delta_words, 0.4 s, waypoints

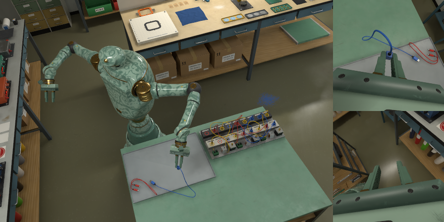R -985 1399 1330, -9 71 -70, -99 0 13, 40. L -63 1450 781, -16 75 -64, -97 0 24, 14. Base. Camera 1640, -7 77 64, 100 9 0

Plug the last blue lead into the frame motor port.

R right 0 L up 1 near 1 close 7 B500500500
